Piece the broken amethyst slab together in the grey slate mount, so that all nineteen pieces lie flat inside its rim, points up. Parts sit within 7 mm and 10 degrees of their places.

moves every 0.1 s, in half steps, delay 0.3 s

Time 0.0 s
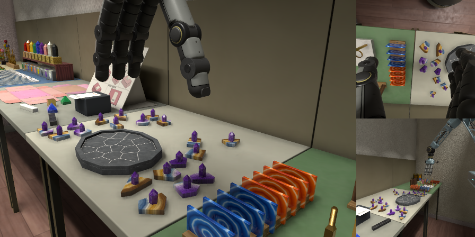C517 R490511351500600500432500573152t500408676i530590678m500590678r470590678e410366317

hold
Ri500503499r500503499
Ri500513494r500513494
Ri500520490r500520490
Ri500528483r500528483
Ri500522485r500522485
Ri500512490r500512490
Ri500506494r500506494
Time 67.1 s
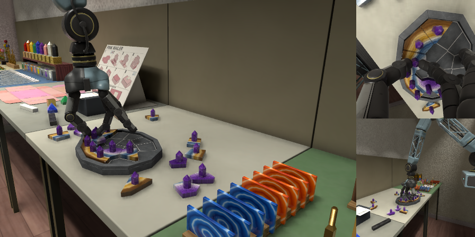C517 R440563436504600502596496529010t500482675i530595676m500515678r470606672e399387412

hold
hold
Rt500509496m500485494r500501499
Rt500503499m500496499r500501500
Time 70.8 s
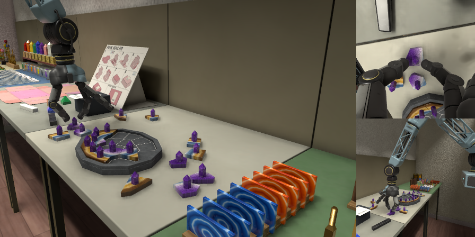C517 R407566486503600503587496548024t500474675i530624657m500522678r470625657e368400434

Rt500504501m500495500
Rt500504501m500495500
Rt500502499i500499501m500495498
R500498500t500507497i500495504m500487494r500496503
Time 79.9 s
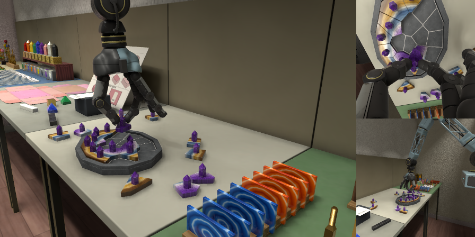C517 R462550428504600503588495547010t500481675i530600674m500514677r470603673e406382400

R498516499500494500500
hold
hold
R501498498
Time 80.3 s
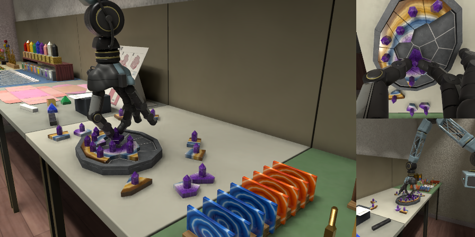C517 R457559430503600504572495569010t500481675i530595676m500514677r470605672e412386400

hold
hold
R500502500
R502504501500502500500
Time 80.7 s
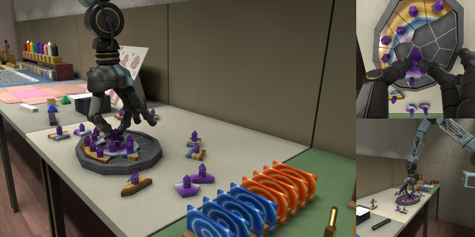C517 R457560430503600504571495570010t500481675i530595676m500514677r470606672e413387401

R503508499
R500510500
R500512500
R500512500
R500512500
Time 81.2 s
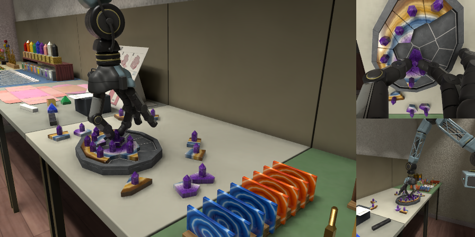C517 R457561431503600504572495569010t500481675i530595676m500514677r470606672e413388401

R500510500
R500506500
hold
R500500500
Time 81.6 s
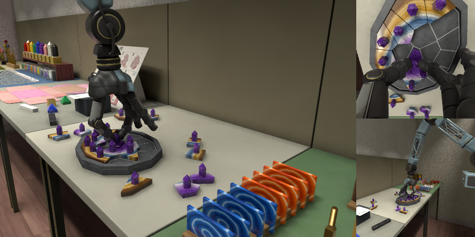C517 R457564430503600504572495569010t500481675i530595676m500514677r470606672e415390402

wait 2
Rt500507498m500490496r500501499
Rt500499500m500499500r500501500
R500498500m500501500
Rt500499500r500502499
Rt500499500m500500499
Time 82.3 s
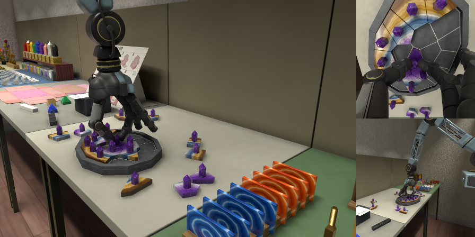C517 R457565431503600504572495569010t500481675i530595676m500514677r470605672e415390402

Rm500501500r500499501
R500498500t500495500i500502499m500505500r500501500
R500494500t500490500i500515492m500512500r500509493
R500486500i500522487r500509494
R501478503t500494500i500522485m500507500r500512491
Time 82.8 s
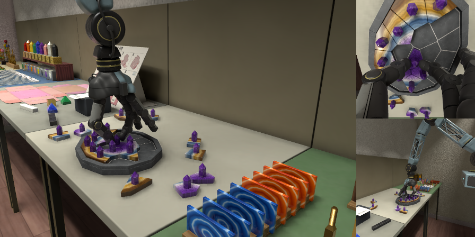C517 R457565431503600504572495569014t500479675i530595676m500516678r470606672e415390402

R503472515t500498500i500515489r500512491
R507472533i500510492r500509492
R512482558r500507494
R518492582500498500500
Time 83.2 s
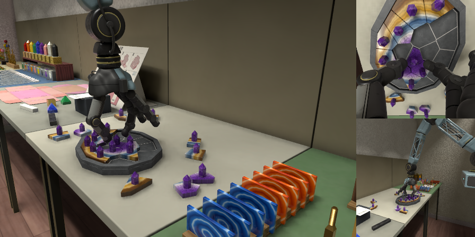C517 R457562431503600504572495569034t500470676i530614666m500527678r470615666e414388401

R522500604500496500500
R524500618500496500500i500501499
R526500624
R526500624501496498500
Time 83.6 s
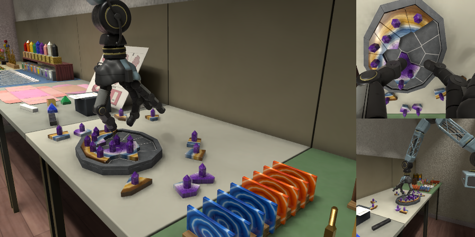C517 R459558440503600504572495569034t500470676i530623658m500527678r470624658e410389406

R527500622e489558555
R526500624501496498500e490564554
R526500624e496570550
R527500622503496499500e501574546
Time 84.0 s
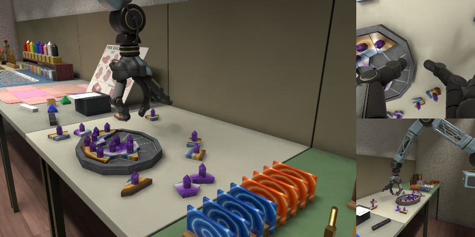C517 R465558468503600503570496572035t500470676i530624657m500527678r470625657e407400418

R526500615e506576541
R521500606503498499500
R517502583501498498500
R513504561
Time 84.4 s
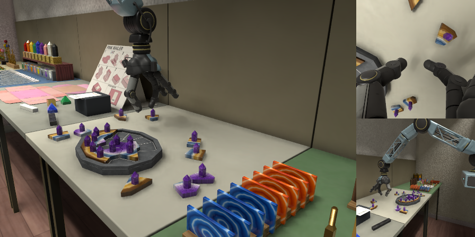C517 R470558491503600503568496573035t500470676i530624657m500527678r470625657e406415429

R509510534
R505514516
R502512505
hold
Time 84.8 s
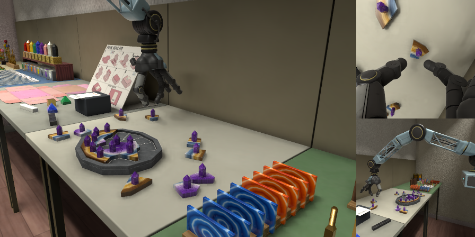C517 R474558511503600503567496574035t500470676i530624657m500527678r470625657e407430435

hold
hold
hold
R499510497t500501500m500499500
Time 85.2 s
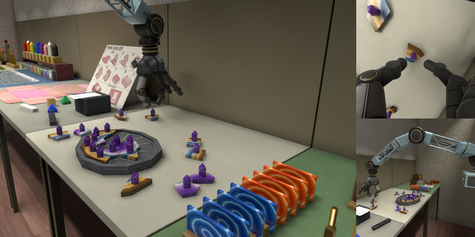C517 R475560515503600503567496574035t500470676i530624657m500527678r470625657e408433436

R497520496t500504500m500496500
R497530496
R499532497502500501500t500504500m500496500
R499526497t500504500m500496500
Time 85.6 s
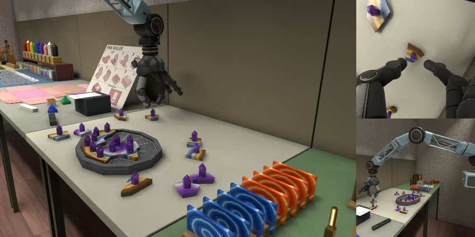C517 R474561515503600504567495574034t500470676i530624657m500527678r470625657e408433436

R499518497t500504500m500496500
R500508500t500504500m500496500
Rt500504500m500496500
Rt500504500m500496500
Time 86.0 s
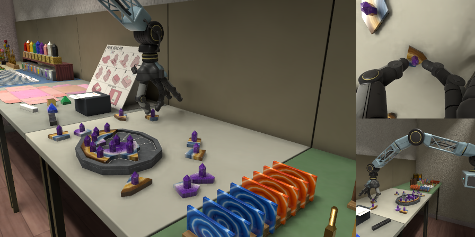C517 R474566515503600504567495574027t500474676i530624657m500523678r470625657e409437437

Rt500504500m500496500
Rt500504500m500496500
Rt500504500m500496500
R499490497t500502499i500499501m500496498r500499501
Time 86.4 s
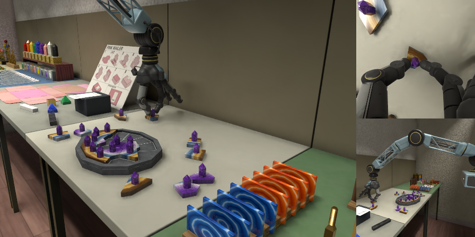C517 R474568514503600504567495574017t500478675i530624657m500519678r470625657e409437437

R499478493500502500500t500507497i500494505m500487495r500496504
R497460480500508500500t500512495i500493506m500480491r500493506
R494450461500516500500t500513495i500492506m500480491r500492507
R489454435500524500500t500514495i500492506m500479491r500492506
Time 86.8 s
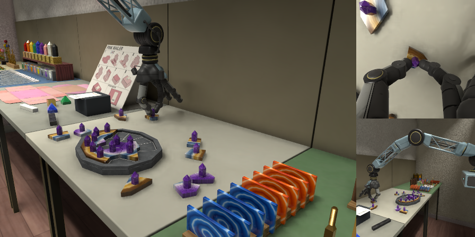C517 R474567514503600504567495574012t500481676i530624657m500517678r470625657e409437437

R485470411499532502500i500492506r500492506
R483486394499540502500i500492505r500492506
R482494383497546501500i500492505r500492505
R479498376497548501500i500492505r500493504
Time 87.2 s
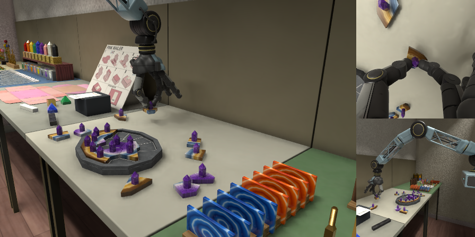C517 R472558504503600504577495564010t500482675i530614665m500515677r470615665e406424433

R478500378497546501500i500492505r500497502e476444476
R481500380499544502500i500492505r500495503e481450476
R481500389499542502500i500493504r500494503e488458476
R486502405497536501500r500497502e493468478
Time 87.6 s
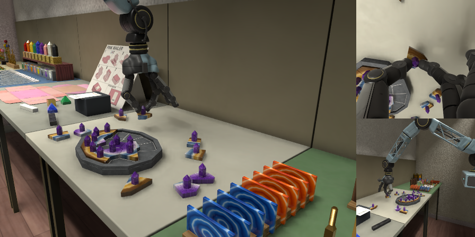C517 R469557482504600503592495539010t500482675i530606670m500515678r470606671e402408427

R489504426497528501500i500498501r500498501
R493510453498518499500r500498501
R495514475498510499500i500499500r500499500
R498512490r500499500
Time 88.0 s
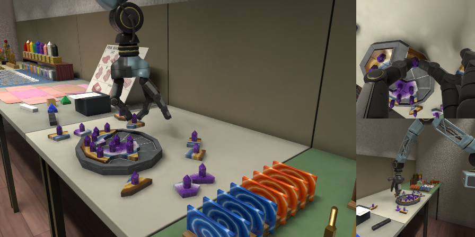C517 R465558457504600502600496507010t500482675i530598676m500515678r470602673e400398421

Ri500499500r500498501
Ri500498500r500497501
hold
Rr500497501
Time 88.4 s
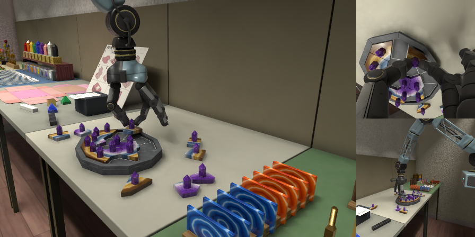C517 R464560452505600501600495500010t500482675i530596676m500515678r470600674e400398420

R499502502
R497506501
R498510499
R498510499
R500510500
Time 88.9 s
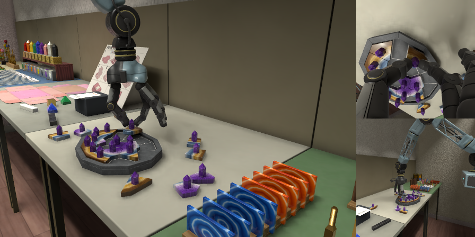C517 R464560452504600501600496501010t500482675i530594676m500515678r470596676e400398421

R500510500
R500510500
R500510500
hold
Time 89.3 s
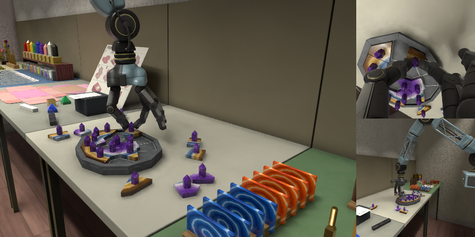C517 R464563452504600500600496501010t500482675i530594676m500515678r470596676e400399421

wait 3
Rt500507498m500489496
Rt500500499m500499500
R500500500t500499500m500501500
hold
Rt500499500m500501500
Rt500499500i500502499m500501500r500502499
R501498498t500495500i500504498m500505500r500504498
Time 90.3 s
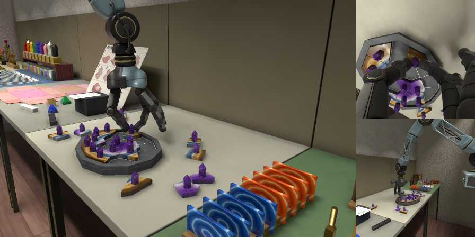C517 R464564452504600501600496501013t500480675i530594676m500517678r470596676e401400422

R500494500t500490500i500517491m500510500r500515492
R500486500t500490500i500520489m500510500r500517490
R495478502500498500500t500493500i500516490r500516490
R480464508500494500500t500497500i500515490r500515489
R463452515500488500500i500510492r500511491
R438460524500482500500i500508494r500507494
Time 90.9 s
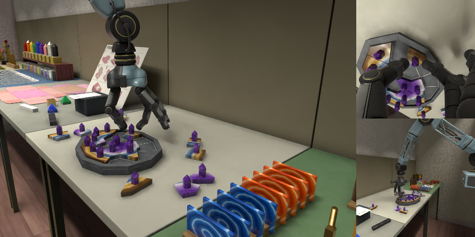C517 R464563452504600501600496501029t500473676i530608669m500525678r470608669e401399421

R420476533500476500500r500504497
R403490539499470502500
R394496544499466502500i500503497
R392504543500468500500
